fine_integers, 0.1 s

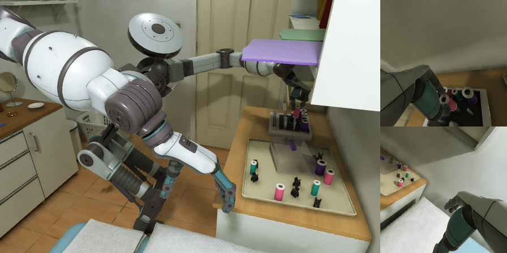R 472 -685 290, 0 0 -100, 100 0 0, 119, tips 21 -14 152, 30 130 154, 6 130 155. L 868 283 152, 1 0 -100, -87 -49 -1, 14, tips 21 -33 153, 23 -78 155, 9 -56 78. Base. Camera 551 -1133 701, -18 87 -45, 98 20 0
47184,-68469,28973,22219,22192,1,11900,2126,-1355,15192,2996,12957,15361,573,13025,15452,86830,28272,15166,-27093,15781,-58,1380,2134,-3293,15284,2336,-7814,15467,912,-5613,7820,0,0,0

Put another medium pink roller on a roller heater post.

47207,-68453,28971,22220,22189,1,11900,2124,-1353,15192,2996,12954,15362,572,13023,15453,86760,28245,13710,-27139,15806,29,0,2305,-4734,14913,2536,-6414,15066,913,-5616,7810,-4,20,1
